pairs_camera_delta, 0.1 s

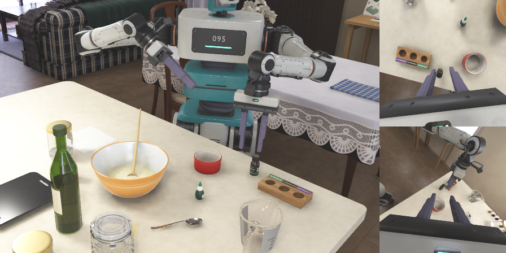R 5 -133 1400, 69 72 0, -11 11 -99, 46. L 187 59 1361, -7 94 34, -95 -17 26, 44. Base. Camera 749, 4 -90 -44

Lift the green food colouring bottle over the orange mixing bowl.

R: position x=+0 y=+1 z=+0 | L: position x=-40 y=+18 z=-23 rotation rx=-11.0 ry=+0.3 rz=+4.2 | base forward=+0 left=+0 turn_left=+0.0
